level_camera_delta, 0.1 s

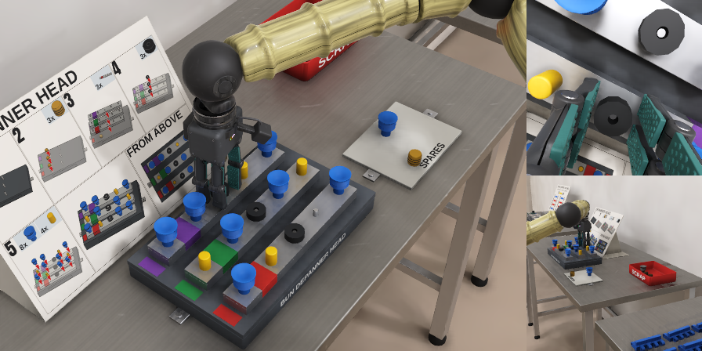R -72 936 929, 0 100 0, -44 0 -90, 38. Base. Camera 1871, 0 70 71, 100 0 0

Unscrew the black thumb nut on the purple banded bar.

R500500501500552500500 B500500500
